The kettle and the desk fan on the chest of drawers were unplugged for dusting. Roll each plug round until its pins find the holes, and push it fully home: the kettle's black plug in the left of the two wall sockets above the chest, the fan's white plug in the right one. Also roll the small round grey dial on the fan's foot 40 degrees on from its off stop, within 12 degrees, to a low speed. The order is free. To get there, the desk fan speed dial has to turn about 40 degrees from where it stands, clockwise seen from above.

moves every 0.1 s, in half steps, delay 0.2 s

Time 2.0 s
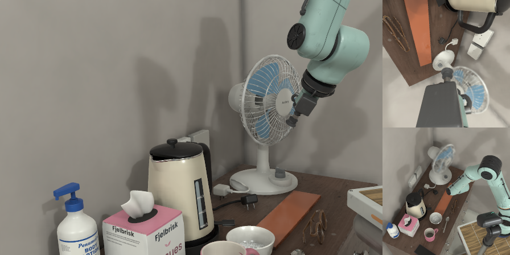C512 R549547466461581543416449520040e590420414

R522542531500532534500
R520532523500524527500
R512520513501514516500
R505508503500506506500
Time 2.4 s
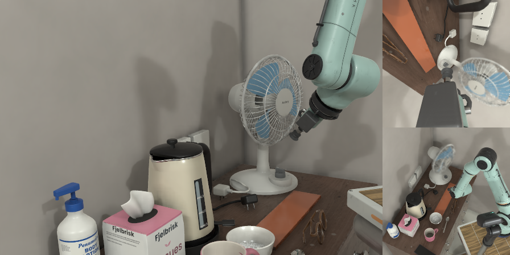C512 R553556474455572553437432539040e591428434

hold
hold
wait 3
R501496498
hold
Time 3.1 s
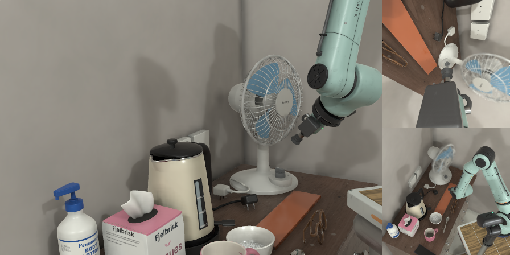C512 R554558475453570555443429541040e591432440

hold
R500498500498502501500
R492500509488512508500
R483502520474524518500
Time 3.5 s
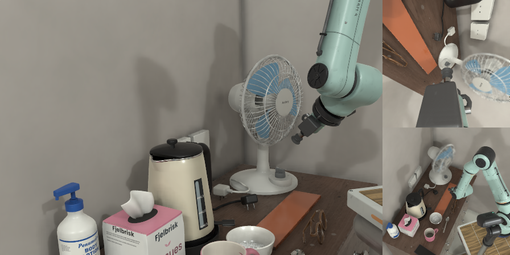C512 R554558475454570554443429542040e592431440

R478504530461536524500
R474506533452542527500
R474508533448546528500
R474512531447548526500
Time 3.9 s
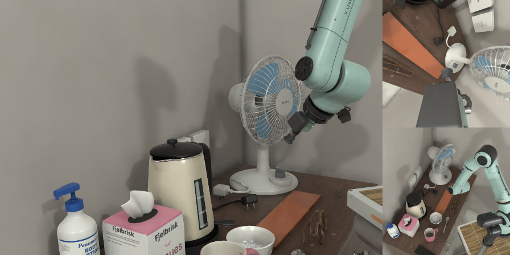C512 R550559480454575548465435568040e595432443

R473516527449550524500
R472518525450552521500
R470518524449554518500
R467518523452556513500
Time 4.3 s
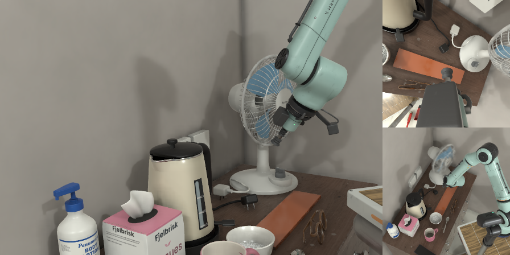C512 R544562487454582534507466594040e600436451

R461514524454560508500
R456508528457564505500
R452502529463568501500
R452498533468570497500
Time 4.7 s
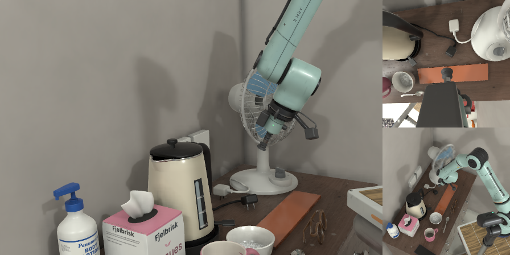C512 R536566493459588522551503586040e585441448

R448496537472570496500
R449498538475572493500
R453504539477572492500
R456512541477572492500
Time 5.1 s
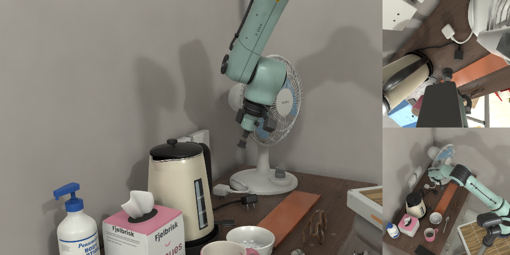C512 R524567501471594518587518545040e559452431

R463526543478574490500
R470542538482572489500
R481562533486568488500
R490576530492564486500
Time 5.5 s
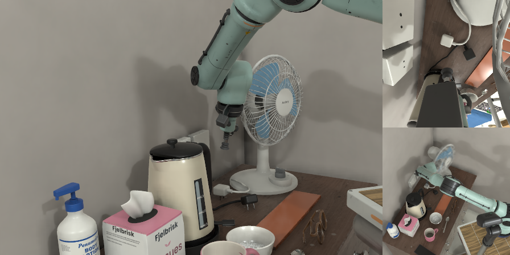C512 R514571511488599512598513489040e544472428

R498570521496550487500
R502556514500536492500e496576516
R502528506501518496500e498542507
R502506501e499514502
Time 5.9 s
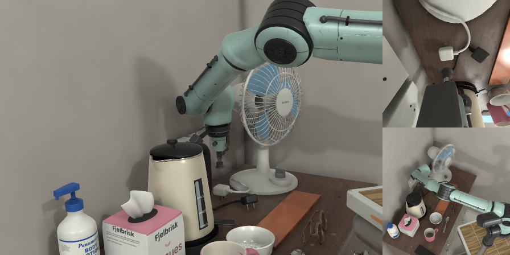C512 R512587517503600508586501448040e540496434

hold
R501498498501500502500
hold
R501500498500500500460
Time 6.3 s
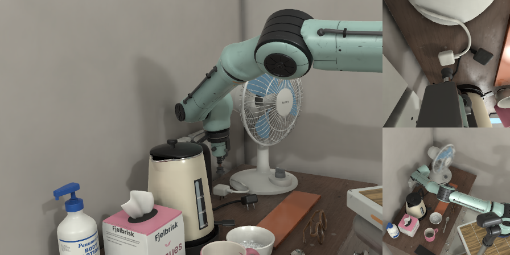C512 R512590517505600508583500444040e540502434

R502520499
R502540501
R502540501499500498500
R502530501
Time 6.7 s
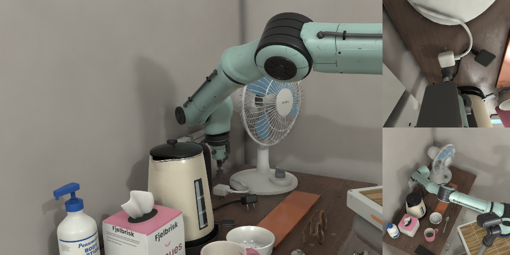C512 R512593517505600508583500444000e540503435

R502522501
R504516499
hold
R501502498
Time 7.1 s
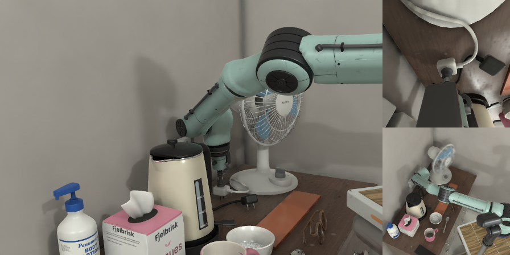C512 R513600518506600507583499444000e541510437

hold
hold
R501486498
R502472499501500502500
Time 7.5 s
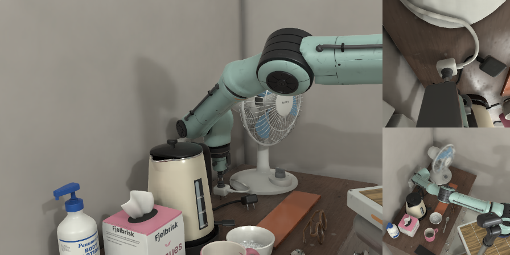C512 R513600518505600507583500444000e541510437

R501470502508504506500
R499478502518510511500
R499484504528514517500
R503484510534516521500
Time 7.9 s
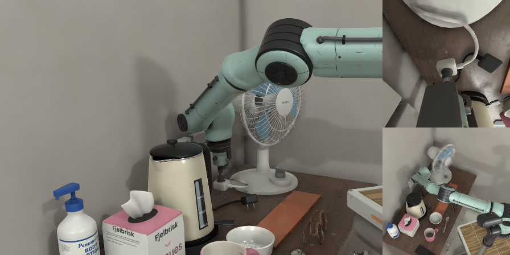C512 R513596518502599512581505442000e540506435

R507482515536518523500e482478455
R508480519539518524500
R509482524539514526500
R512482526537508526500
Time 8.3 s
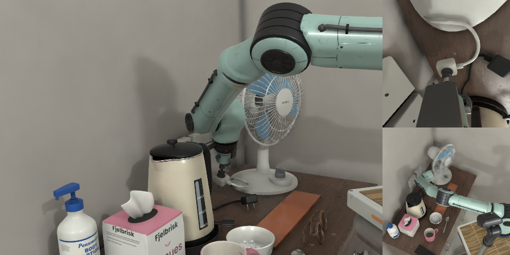C512 R513593521490592537570533437000e536500427

R512486519530502522500
R512496511518500519500
R511500507513498517500e591420621
R507494508515496516500e616432636
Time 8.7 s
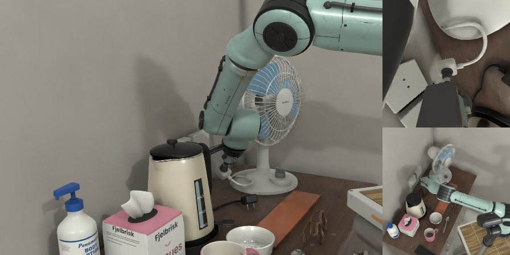C512 R516591526476577559558560445000e539491428

R500486508517492522500e628458633
R496484507519488530500
R494484502521484535500
R494486495522480537500
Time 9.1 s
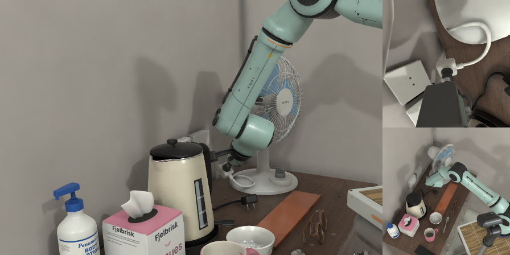C512 R517590527464566566550574455000e561477455

R498484492522478539500
R500480492524478537500
R502476491524478537500
R502472491524478537500
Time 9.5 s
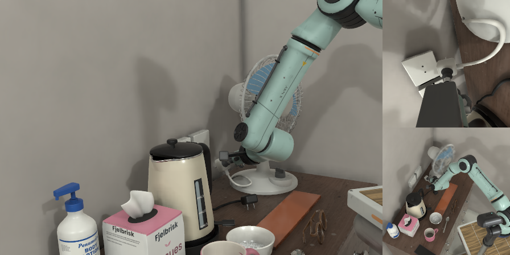C512 R517586527440541569533591474000e581480471

R504470493521478533500
R504468493518478530500
R501474498516482524500
R491484505511488515500
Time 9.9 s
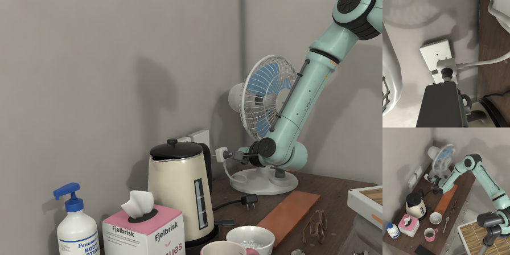C512 R517579526422512562510599493000e592487479

R488494508
R493498504502498501500
hold
hold
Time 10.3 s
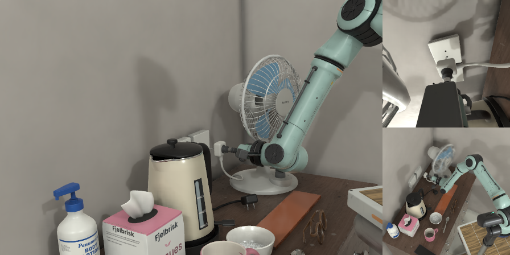C512 R516576527417500556500600500000e595491481

hold
R499498498
hold
R498498499
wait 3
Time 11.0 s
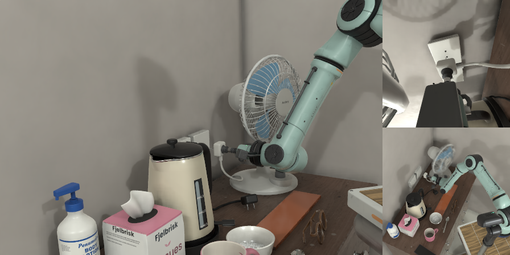C512 R515576527417500556500600500000e595491481

R487496506500500500500
R477496513
R477498513501500502500
R483498512
R486498508
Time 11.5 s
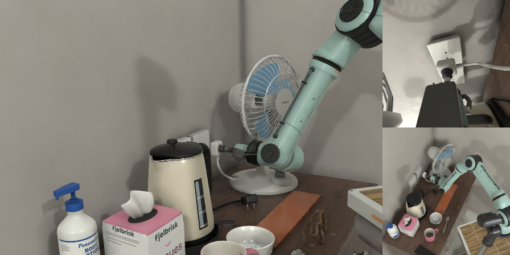C512 R513576528417500556500600500000e594492481

R485496507
R487498506
R491498505
R494498502
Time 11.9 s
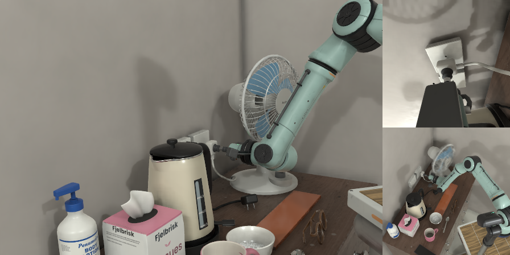C512 R509576531417500556499600500000e592494481

hold
hold
R493498504
R488498508
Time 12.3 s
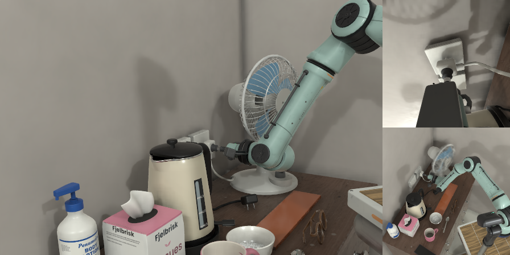C512 R508576532417500556500600500000e592494481

R482498510
R480498510
R479498513
R474498516
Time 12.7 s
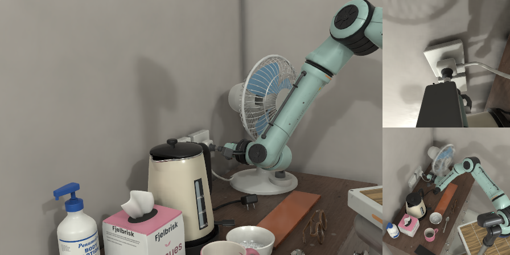C512 R507576533417500556500600500000e591495481

R472498517
R474496516
R477498513500500500500
hold
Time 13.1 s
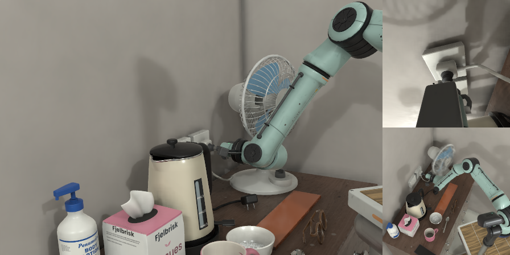C512 R504576535417500556500600500000e590497480

hold
R487498506500500500530
R496498499
R505498494
R513498488
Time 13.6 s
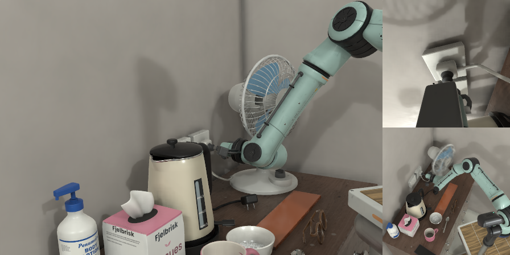C512 R504576535418500557500600500000e590497480

R525500478496500499500
R534506469491500498500
R527518465477500494500
R510528464463500488500e500470494
